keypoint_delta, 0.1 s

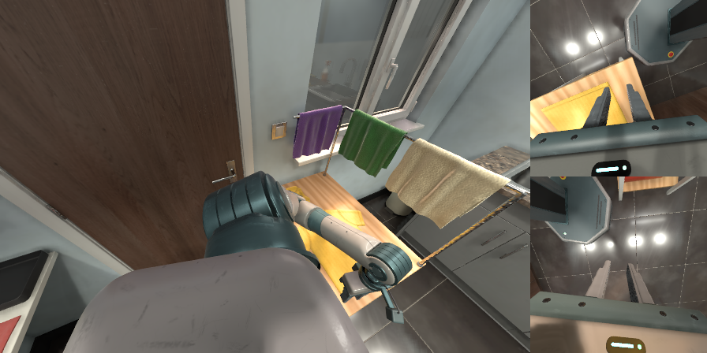R 353 672 -200, 0 100 -1, 98 0 18, 35. L 278 673 163, 0 100 -1, -98 0 -18, 35. Base. Head 80 42. Camera 1632, 0 67 74, 100 0 0

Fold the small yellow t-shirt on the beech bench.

R504502491499500504499501504 L504499491499500503499501503 B501516515 E499499
